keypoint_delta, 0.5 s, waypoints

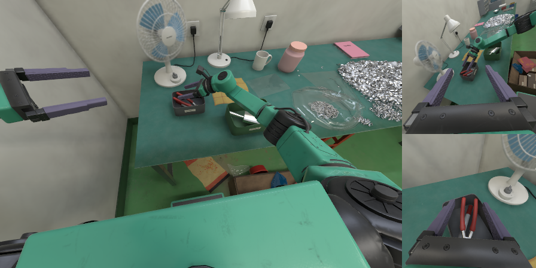R -85 473 514, -81 51 29, 33 -1 94, 68. L -252 214 248, 68 37 63, 58 25 -77, 80. Camera 1334, 0 87 50, 100 0 0

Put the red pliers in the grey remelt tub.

R542405455534548487533549487 L500500500500500500500500499
